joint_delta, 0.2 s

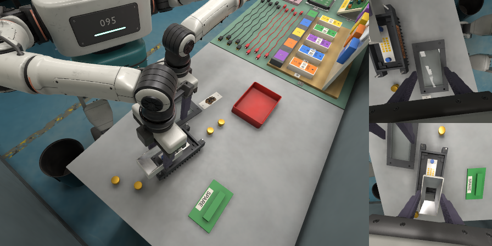R joints 110 6 -101 57 -68 94 -50, 549 -43 100, -1 0 -100, 99 16 -1, 55. L joints 117 29 -106 109 -68 80 -6, 401 93 50, 0 0 -100, -99 -16 0, 80. Torso joints 202. Base. Camera 763 -142 613, -43 34 -84, 53 85 7

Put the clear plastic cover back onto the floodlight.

R494450507487500489536496 L495499497507493493503500
